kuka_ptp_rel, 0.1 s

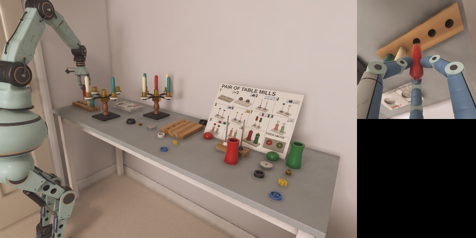R joints -24 20 107 -5 45 -4, 416 189 155, 0 0 -100, 86 51 0, 16, tips 0 -15 146, 14 8 146, -14 8 146. Torso joints 266. Base. Camera -344 -1303 475, 73 59 -33, 63 -77 3

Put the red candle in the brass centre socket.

PTP_REL {A1 0.67, A2 -2.36, A3 -1.18, A4 0.35, A5 3.50, A6 -1.10}
GRIP(1.1)
